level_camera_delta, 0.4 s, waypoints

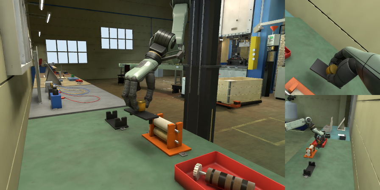R -6 162 652, 0 100 -1, -82 0 -57, 28, tips 20 34 148, 31 81 150, 8 81 150, -13 51 68. Base. Camera 330, 0 19 98, 100 0 0

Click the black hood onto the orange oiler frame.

R570492530500509500485t505539484i497479493m500480492r500500500 B500500500
